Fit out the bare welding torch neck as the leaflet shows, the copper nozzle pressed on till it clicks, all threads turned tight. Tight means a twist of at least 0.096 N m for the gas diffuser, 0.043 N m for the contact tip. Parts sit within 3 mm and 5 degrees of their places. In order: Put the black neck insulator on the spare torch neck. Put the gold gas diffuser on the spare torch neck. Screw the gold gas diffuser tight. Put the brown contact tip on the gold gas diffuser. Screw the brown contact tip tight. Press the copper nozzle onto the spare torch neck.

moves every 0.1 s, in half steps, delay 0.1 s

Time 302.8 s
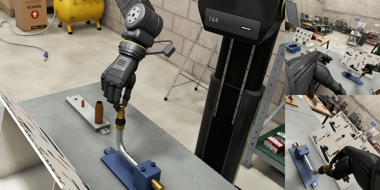C529 R496597412500600501448501414009t513523604i513552605m506537561r492534554l482534549e489536504 L600541410425563518519494598080t513510603i518411604m503411605r489410602l476412586e700524466

Rt489504500i510497500
Rt490506500i509495500
Rt497507500i504494500
Rt503508500i498492499
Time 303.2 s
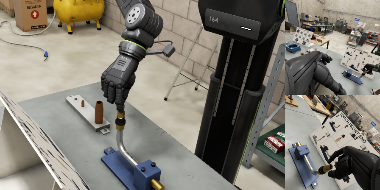C529 R496597412500600501448501414005t503526605i523550605m506537561r492534554l482534549e489536504 L599541410425563518519494598080t513510603i518411604m503411605r489410602l476412586e700524466

Rt508509499i495491498
Rt508506500
Rt507505499
Rt508505499i497494498
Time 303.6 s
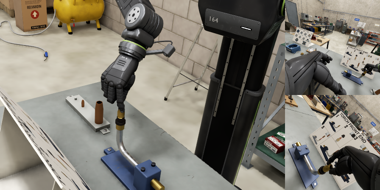C529 R495597412500600501448501414000t505531605i521546606m506537561r492534554l482534549e489536504 L599541410425563518519494598080t513510603i518411604m503411605r489410602l476412586e700524466

Ri496494497
Rt508505498i496494497
Rt509506498i496494497
Ri496494497
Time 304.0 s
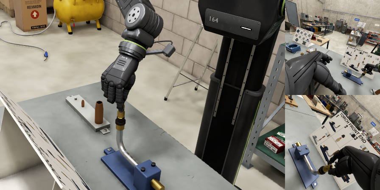C529 R496597412500600501448501414001t507528605i518547605m506537561r492534554l482534549e489536504 L600541410425563518519494598080t513510603i518411604m503411605r489410602l476412586e700524466

Rt509508497i497493497
hold
Rt504500500i499501500
Rt503497500i499504500
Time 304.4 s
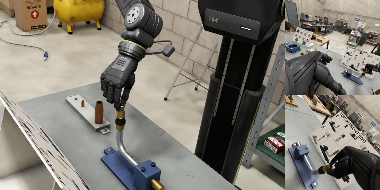C529 R495597412500600501448501414003t511527604i514548605m506537561r492534554l482534549e489536504 L599540410425563518519494598080t513510603i518411604m503411605r489410602l476412586e700524466

Rt503495500i499505500
Rt501496500i501504500
Rt494499500i505502500
Rt490503500i509498500
